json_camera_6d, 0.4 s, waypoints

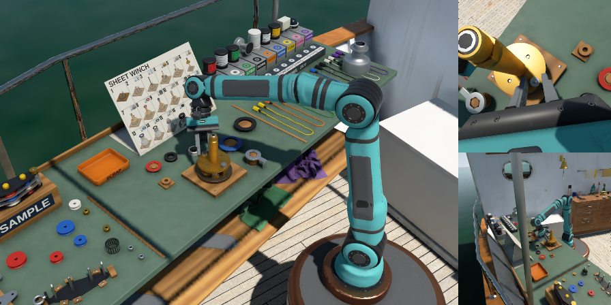R -87 -6 1693, 7 99 15, -99 8 -9, 28. Base. Camera 1168, 0 -77 -64
{"arm": {"position": [-0.087, -0.006, 1.693], "rotation": [0.101, 0.140, -0.985, -0.993, 0.079, -0.090], "gripper": 0.028}, "base": [0.000, 0.000, 0.000]}

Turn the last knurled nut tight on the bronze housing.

{"arm": {"position": [-0.089, -0.005, 1.693], "rotation": [0.667, -0.075, -0.741, -0.615, 0.507, -0.604], "gripper": 0.028}, "base": [0.000, 0.000, 0.000]}
